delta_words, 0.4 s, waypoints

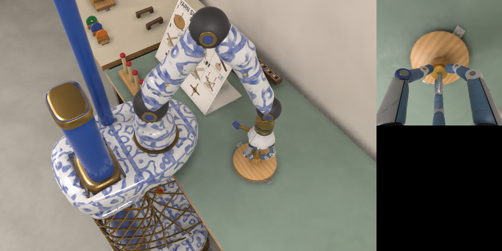R 222 1034 623, 0 100 -1, 84 0 54, 28, tips 0 -22 146, 19 11 146, -20 10 146. Base. Camera 1103, -2 81 59, 100 2 0

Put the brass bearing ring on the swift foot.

R right 0 tipaway 0 open 6t500496500i502502500m497501501 B500500500
